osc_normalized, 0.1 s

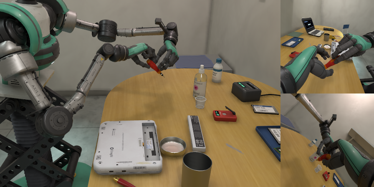R 511 58 206, 64 20 -74, 58 50 64, 17, tips 15 29 125, 24 61 125, 6 62 126, -10 43 56, -22 42 51. L 546 71 188, -61 -38 -70, -43 89 -11, 44, tips 15 -17 124, 23 -76 125, 6 -76 125, -10 -40 66, -22 -39 59. Camera 439 -1012 574, 2 90 -43, 100 -3 0

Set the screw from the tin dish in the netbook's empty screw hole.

[0.000, 0.000, 0.000, 0.000, 0.000, 0.000, 0.95, 0.000, 0.000, 0.000, 0.000, 0.000, 0.000, 0.000, 0.000, 0.000, 0.000, 0.000, 0.000, 0.000, 0.000, 0.000, 0.038, 0.024, 0.045, 0.000, 0.000, 0.000, 0.08, 0.000, 0.000, 0.000, 0.000, 0.000, 0.000, 0.000, 0.000, 0.000, 0.000, 0.000, 0.000, 0.000, 0.000, 0.000]
